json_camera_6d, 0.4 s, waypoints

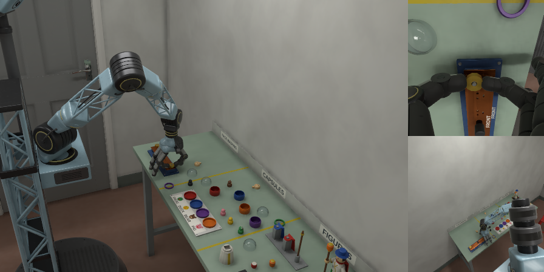R -164 152 2032, -5 88 47, -93 13 -34, 20, tips 0 -25 158, 30 96 176, 0 18 159, -30 94 176. Base. Camera 1138, 2 -88 -47
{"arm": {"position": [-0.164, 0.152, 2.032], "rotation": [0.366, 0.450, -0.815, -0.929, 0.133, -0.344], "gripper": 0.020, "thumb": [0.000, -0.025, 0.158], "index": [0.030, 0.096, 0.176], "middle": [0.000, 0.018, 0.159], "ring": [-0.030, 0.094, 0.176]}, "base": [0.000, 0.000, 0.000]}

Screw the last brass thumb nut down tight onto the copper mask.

{"arm": {"position": [-0.165, 0.153, 2.031], "rotation": [0.361, 0.452, -0.816, -0.931, 0.130, -0.340], "gripper": 0.024, "thumb": [0.000, -0.027, 0.157], "index": [0.030, 0.098, 0.175], "middle": [0.000, 0.021, 0.159], "ring": [-0.030, 0.096, 0.175]}, "base": [0.000, 0.000, 0.000]}
